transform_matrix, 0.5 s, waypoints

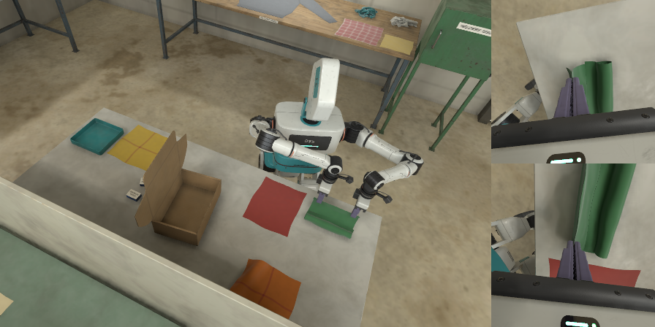R 367 60 71, 0 0 -100, 90 -43 0, 2. L 440 212 71, 0 0 -100, 90 -44 0, 2. Base. Camera 1248 -383 1327, -65 5 -75, 0 100 7
right matrix: 0.433 0.901 0.000 0.367 0.901 -0.433 0.003 0.060 0.002 -0.001 -1.000 0.071; gripper: 0.002
left matrix: 0.438 0.899 0.002 0.440 0.899 -0.438 0.001 0.212 0.001 0.001 -1.000 0.071; gripper: 0.002
base: 0.000 0.000 0.000

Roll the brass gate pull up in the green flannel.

right matrix: 0.434 0.901 0.000 0.399 0.901 -0.434 0.002 0.044 0.002 -0.001 -1.000 0.099; gripper: 0.003
left matrix: 0.438 0.899 0.004 0.473 0.899 -0.438 0.002 0.196 0.003 0.002 -1.000 0.099; gripper: 0.003
